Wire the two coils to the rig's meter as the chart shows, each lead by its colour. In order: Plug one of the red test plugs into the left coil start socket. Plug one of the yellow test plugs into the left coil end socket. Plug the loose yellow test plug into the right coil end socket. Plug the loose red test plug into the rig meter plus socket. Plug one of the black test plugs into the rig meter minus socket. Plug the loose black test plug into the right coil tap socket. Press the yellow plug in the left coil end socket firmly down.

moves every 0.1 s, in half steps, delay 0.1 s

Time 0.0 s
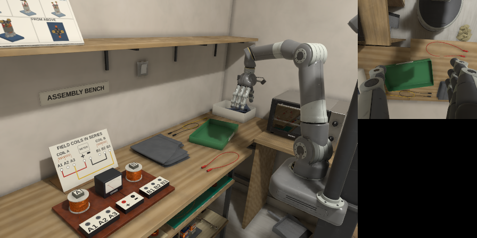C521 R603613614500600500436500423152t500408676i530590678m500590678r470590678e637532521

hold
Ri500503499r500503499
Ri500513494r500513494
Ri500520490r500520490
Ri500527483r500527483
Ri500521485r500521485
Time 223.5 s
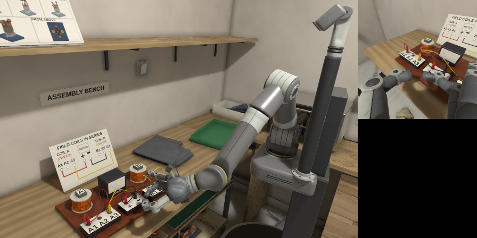C521 R476659444409542504505500600020t500477658i530622659m500521660r470623659e594556475

R500498500
hold
hold
R504494499500498498500
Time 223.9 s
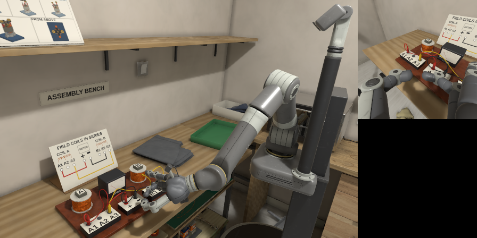C521 R476659444409542504504500600020t500477658i530622659m500521660r470623659e594555475

R510490498500496498500
R520482501501490494500
R531474503502482488500
R538464512503474481500
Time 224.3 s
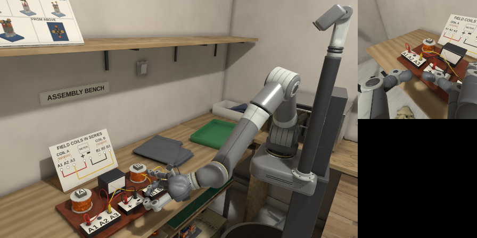C521 R479656443411546499498499600020t500477658i530622659m500521660r470623659e597549482

R544460521504466477500
R548458535508460472500
R550460545509454470500
R547464553511454470500
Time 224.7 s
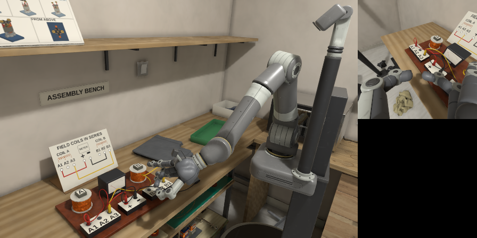C521 R489647449424561479471497596020t500477658i530622659m500521660r470623659e605536504

R544470558516456471500r500503497
R546474559518458471500
R546478570521462470500
R548484581525468469500
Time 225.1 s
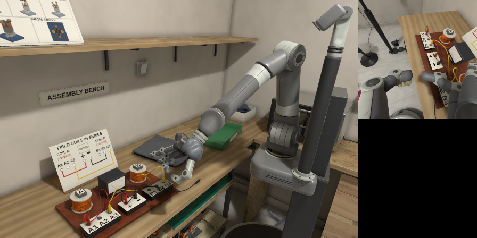C521 R500641461447578466441496581020t500477658i530622659m500521660r470623659e614531514

R551488589529472469500
R554496595533478468500
R555506598536484470500
R550518597538486470500
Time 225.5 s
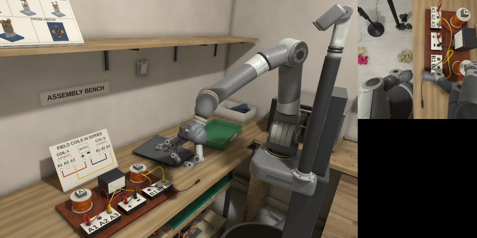C521 R513640481472593477426494567020t500477658i530622659m500521660r470623659e617529520

R546530596540488471500
R541546587544488473500
R537558577546486472500
R529568564542486475500
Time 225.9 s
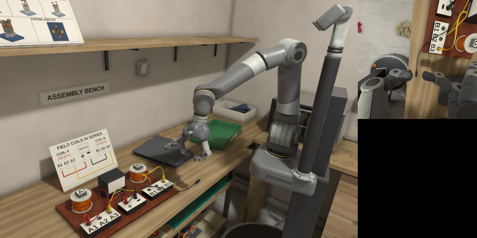C521 R523648502493600504418492557020t500477658i530622659m500521660r470623659e612531514

R521576553539488479500
R515576540532490485500
R510570527524492488500
R507558517515494493500
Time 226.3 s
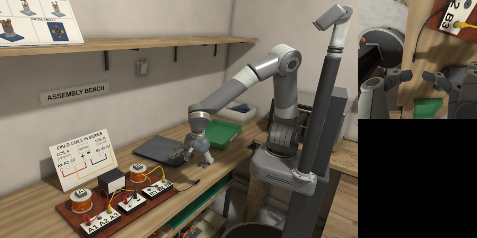C521 R528664513506595530412491547020t500477658i530622659m500521660r470623659e601539500

R504546512e480522467
R503530506502500500500e488514478
R500518502
R498508502
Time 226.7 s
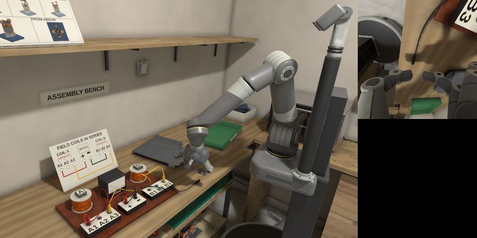C521 R529673515508593535411491545020t500477658i530622659m500521660r470623659e597542495

R500502502
hold
hold
R502510500
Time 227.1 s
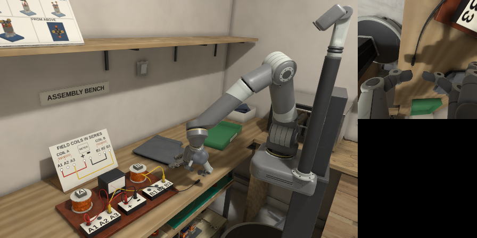C521 R529673515508593535411490545020t500477658i530622659m500521660r470623659e597542495

R504522501
R504538501500500502500
R506548501
R506548501
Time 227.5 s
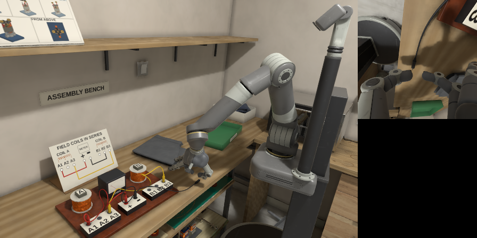C521 R530680515507593535411490545020t500477658i530622659m500521660r470623659e593545492

R504542501
R502532500
R500522500
R500514500
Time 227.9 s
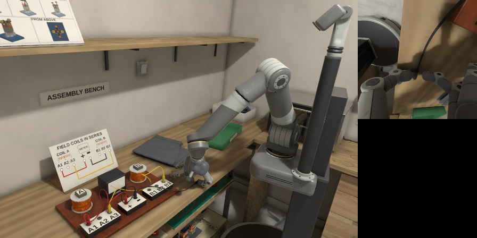C521 R530688516507593535411490545020t500477658i530622659m500521660r470623659e590549489

R498512500
hold
hold
Rt500501503i500502498m500496500r500502498
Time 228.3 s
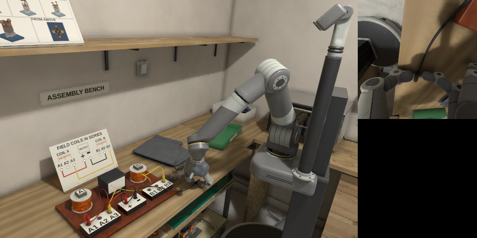C521 R531689516507594534411491545019t500479656i530622659m500521660r470623659e589549489

Rt500502502m500495500
Rm500495500
Rt500502502i500503497m500495500
Rm500495500
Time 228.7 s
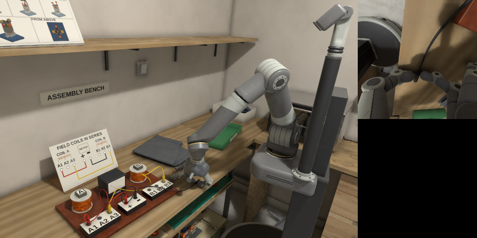C521 R531689515507594534411491545011t500481655i530621660m500515660r470622660e589549489

Rt500502502m500495500
Rt500502502m500495500
Rt500498502m500499500
Rt500503499i500502498m500492495r500501499
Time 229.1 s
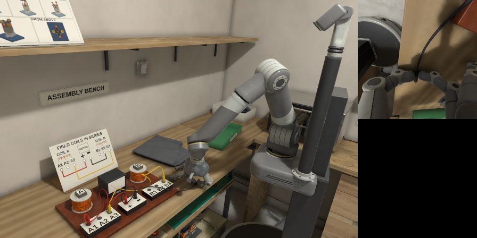C521 R531689515507594534411490545006t500482656i530621660m500512660r470622660e589549489

Rt500508496i500498501m500484489r500498502
Rt500512494i500495504m500478485r500494505
R498502502t500512495i500493505m500479486r500492506
R498494502t500513495i500493505m500478486r500492506
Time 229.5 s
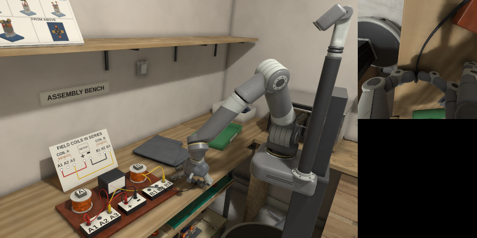C521 R530689515507594534411490545005t500482655i530616665m500510659r470616665e589549489

R500482502t500514494i500494505m500477486r500493505
R502472502i500496503r500493505
R500466500i500499501m500479487r500494504
R500466500t500510494i500498501m500484490
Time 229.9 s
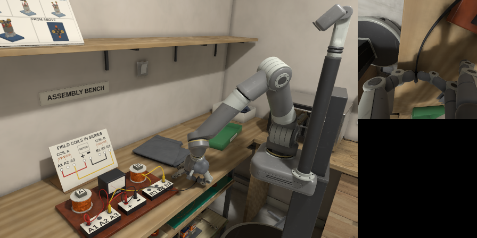C521 R530684516506594535411489545004t500483657i530609670m500510661r470607671e593546491

R500474500t500507496i500497502m500489493
R500484500r500498501
Ri500502498
R500498500i500503498
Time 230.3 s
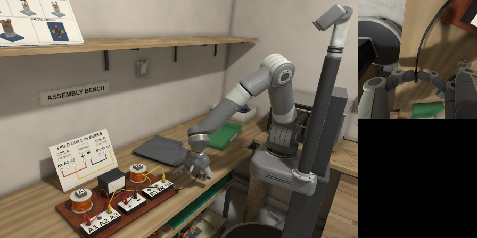C521 R530680516507594535411490545004t500483657i530605672m500510661r470604673e595544493

Rr500498501
hold
hold
R500494500498500500500
R500484500496500501500m500490494r500498501
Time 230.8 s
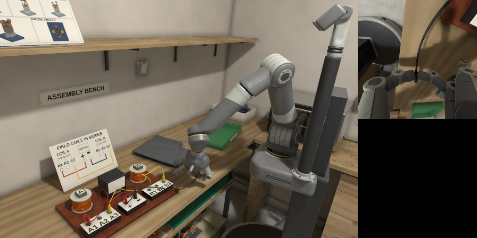C521 R530679515507594534411490545004t500482657i530605672m500510661r470602673e595544494

R498470500491502506500
R496456499485502509500
R493440497476502512500
R491426495466502516500t500508495m500489493r500499500
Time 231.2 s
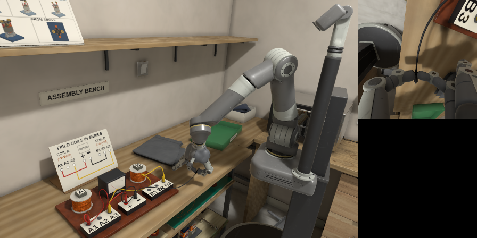C521 R529670515501597523413490547004t500483657i530605672m500510661r470601674e602536504

R485414494457502521500t500509495m500486492
R478410489451504524500t500511494m500484490r500498500
R471412482449506525500t500512492m500482488r500497501
R464416478450506526500t500513491m500480486r500496502
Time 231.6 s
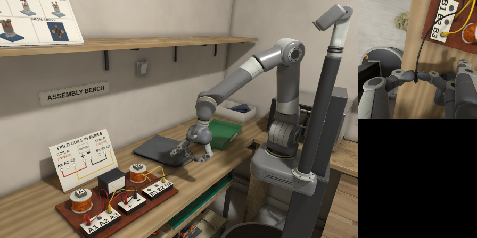C521 R524650511483598488416492553004t500483657i530605672m500510661r470598675e618529527

R457424473454512528500t500515491m500478485
R452432467458520527500
R449442462464528526500
R449452458470534525500t500515490r500499500
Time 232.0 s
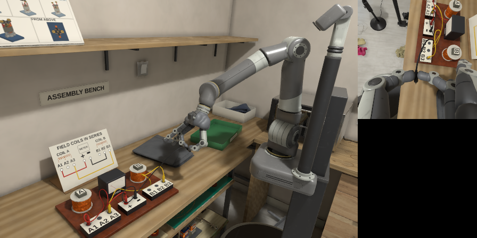C521 R513634504460584463426494567004t500483657i530605672m500510661r470595676e627528535

R448462452476542524500
R449474450479548522500
R460486456485540519500
R474498466492530513500
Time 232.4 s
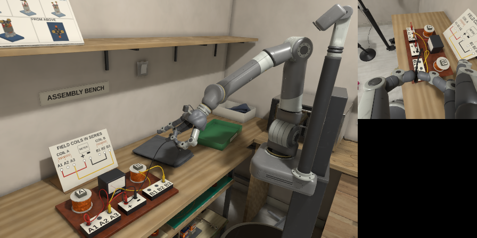C521 R502627494437570468451496587004t500483657i530606672m500510661r470594676e628527535

R479500469494526511500
R478498467494524511500
R478506463494528513500
R477516459495540517500
